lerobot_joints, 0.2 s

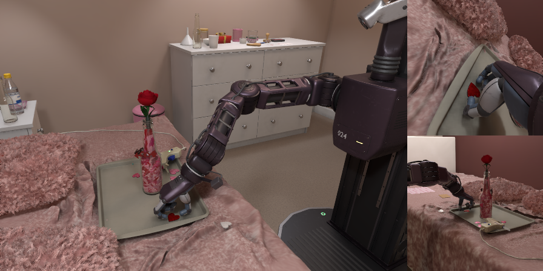R joints 92 14 -111 62 64 -54 69, 676 -49 3, 3 0 -100, 99 -11 3, 19, tips 14 17 90, 14 62 91, 5 36 63, -8 34 56, -18 33 50. Torso joints 337. Camera 861 524 514, -39 -82 -42, -91 42 1
{"j1.pos": 92.0, "j2.pos": 13.9, "j3.pos": -110.6, "j4.pos": 61.8, "j5.pos": 63.8, "j6.pos": -53.6, "j7.pos": 69.5, "grip.pos": 24, "thumb_x.pos": 13.9, "thumb_y.pos": 17.2, "thumb_z.pos": 90.3, "index_x.pos": 13.9, "index_y.pos": 62.0, "index_z.pos": 91.1, "middle_x.pos": 5.3, "middle_y.pos": 36.3, "middle_z.pos": 62.6, "ring_x.pos": -8.3, "ring_y.pos": 34.1, "ring_z.pos": 55.8, "little_x.pos": -18.0, "little_y.pos": 33.2, "little_z.pos": 50.2, "t1.pos": 337.0}

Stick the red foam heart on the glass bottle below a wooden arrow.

{"j1.pos": 91.7, "j2.pos": 14.0, "j3.pos": -110.7, "j4.pos": 61.9, "j5.pos": 63.4, "j6.pos": -53.3, "j7.pos": 69.6, "grip.pos": 25, "thumb_x.pos": 13.9, "thumb_y.pos": 17.0, "thumb_z.pos": 90.3, "index_x.pos": 14.0, "index_y.pos": 61.9, "index_z.pos": 91.1, "middle_x.pos": 5.3, "middle_y.pos": 36.3, "middle_z.pos": 62.7, "ring_x.pos": -8.2, "ring_y.pos": 34.1, "ring_z.pos": 56.4, "little_x.pos": -17.9, "little_y.pos": 33.2, "little_z.pos": 50.3, "t1.pos": 337.0}
